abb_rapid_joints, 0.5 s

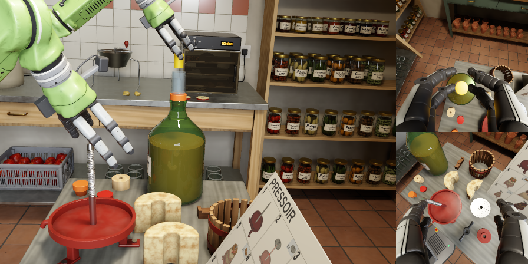R joints -11 17 33 84 149 139 -166, 596 0 311, 30 43 -85, 74 -67 -8, 126, tips 18 -74 147, 18 74 147, -18 74 147, -18 -74 147. L joints 19 25 68 37 37 -113 127, 695 412 439, 58 20 -79, 33 -95 0, 20, tips 18 18 147, 18 -18 147, -18 -19 147, -18 19 147. Torso joints 723. Camera 838 -675 564, -8 95 -31, 99 10 5
T_ROB_R: MoveAbsJ [-11.3,17.1,33.1,84.1,149.1,139.4,-166.3], vmax, fine, tool0;
T_ROB_R: g_MoveTo 126.1;
T_ROB_R: Set_thumb [18.4,-73.8,146.7];
T_ROB_R: Set_index [18.4,73.6,146.7];
T_ROB_R: Set_middle [-18.4,73.6,146.7];
T_ROB_R: Set_ring [-18.4,-73.6,146.7];
T_ROB_L: MoveAbsJ [19.2,24.9,67.9,37.4,37.0,-112.8,126.7], vmax, fine, tool0;
T_ROB_L: g_MoveTo 20.2;
T_ROB_L: Set_thumb [18.4,17.8,146.6];
T_ROB_L: Set_index [18.4,-18.4,146.6];
T_ROB_L: Set_middle [-18.4,-19.1,147.0];
T_ROB_L: Set_ring [-18.4,18.8,146.6];
Set_torso [722.9];

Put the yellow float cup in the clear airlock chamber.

T_ROB_R: MoveAbsJ [-11.3,17.2,33.1,84.0,149.2,139.4,-166.3], vmax, fine, tool0;
T_ROB_L: MoveAbsJ [19.4,24.4,66.9,37.9,36.2,-111.1,125.7], vmax, fine, tool0;
T_ROB_L: g_MoveTo 20.7;
T_ROB_L: Set_index [18.4,-19.4,147.2];
T_ROB_L: Set_middle [-18.4,-10.2,144.0];
T_ROB_L: Set_ring [-18.4,9.9,144.4];
